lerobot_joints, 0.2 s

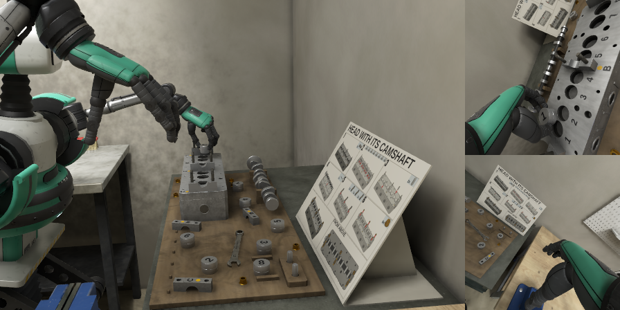R joints 136 84 -70 122 -80 106 -141, 350 -317 1215, 1 0 -100, 100 1 1, 96, tips 15 -12 123, 21 106 124, 4 106 125, -13 107 122, -28 104 102. L joints 118 106 -96 109 91 -62 -31, 442 513 994, 14 27 -95, -89 46 0, 28, tips 15 -24 124, 24 -68 125, 6 -67 125, -10 -42 56, -22 -42 51. Torso joints 216. Base. Camera 465 -941 1341, 5 97 -26, 100 -6 -5
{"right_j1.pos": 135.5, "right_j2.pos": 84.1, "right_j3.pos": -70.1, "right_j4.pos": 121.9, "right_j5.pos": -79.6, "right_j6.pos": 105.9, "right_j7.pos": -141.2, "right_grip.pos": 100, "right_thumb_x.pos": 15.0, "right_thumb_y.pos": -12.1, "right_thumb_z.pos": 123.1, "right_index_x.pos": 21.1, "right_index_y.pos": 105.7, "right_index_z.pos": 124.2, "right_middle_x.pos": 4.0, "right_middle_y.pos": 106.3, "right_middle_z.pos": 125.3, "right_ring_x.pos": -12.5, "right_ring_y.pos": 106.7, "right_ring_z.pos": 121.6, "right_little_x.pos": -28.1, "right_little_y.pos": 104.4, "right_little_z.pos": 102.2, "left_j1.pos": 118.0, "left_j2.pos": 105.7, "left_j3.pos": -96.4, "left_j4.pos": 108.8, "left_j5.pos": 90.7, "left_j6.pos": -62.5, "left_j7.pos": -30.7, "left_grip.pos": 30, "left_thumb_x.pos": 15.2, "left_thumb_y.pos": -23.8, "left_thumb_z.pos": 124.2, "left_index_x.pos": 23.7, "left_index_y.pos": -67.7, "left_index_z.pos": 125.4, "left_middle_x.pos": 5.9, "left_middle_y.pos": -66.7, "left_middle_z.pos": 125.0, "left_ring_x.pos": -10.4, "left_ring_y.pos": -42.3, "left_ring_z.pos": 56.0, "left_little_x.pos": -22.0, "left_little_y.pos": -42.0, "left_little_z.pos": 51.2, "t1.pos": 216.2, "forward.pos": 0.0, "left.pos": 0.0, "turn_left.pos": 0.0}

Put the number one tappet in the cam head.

{"right_j1.pos": 135.5, "right_j2.pos": 84.2, "right_j3.pos": -70.1, "right_j4.pos": 122.0, "right_j5.pos": -79.6, "right_j6.pos": 105.9, "right_j7.pos": -141.2, "right_grip.pos": 100, "right_thumb_x.pos": 14.9, "right_thumb_y.pos": -12.0, "right_thumb_z.pos": 123.1, "right_index_x.pos": 21.1, "right_index_y.pos": 105.6, "right_index_z.pos": 124.3, "right_middle_x.pos": 3.9, "right_middle_y.pos": 106.3, "right_middle_z.pos": 125.3, "right_ring_x.pos": -12.6, "right_ring_y.pos": 106.7, "right_ring_z.pos": 121.6, "right_little_x.pos": -28.2, "right_little_y.pos": 104.3, "right_little_z.pos": 102.2, "left_j1.pos": 116.5, "left_j2.pos": 107.9, "left_j3.pos": -95.5, "left_j4.pos": 110.5, "left_j5.pos": 85.0, "left_j6.pos": -61.9, "left_j7.pos": -22.3, "left_grip.pos": 14, "left_thumb_x.pos": 15.9, "left_thumb_y.pos": -37.1, "left_thumb_z.pos": 121.3, "left_index_x.pos": 22.7, "left_index_y.pos": -60.6, "left_index_z.pos": 123.6, "left_middle_x.pos": 5.8, "left_middle_y.pos": -61.4, "left_middle_z.pos": 123.1, "left_ring_x.pos": -10.6, "left_ring_y.pos": -42.5, "left_ring_z.pos": 55.7, "left_little_x.pos": -21.3, "left_little_y.pos": -41.1, "left_little_z.pos": 51.8, "t1.pos": 216.1, "forward.pos": 0.2, "left.pos": 0.0, "turn_left.pos": 0.0}
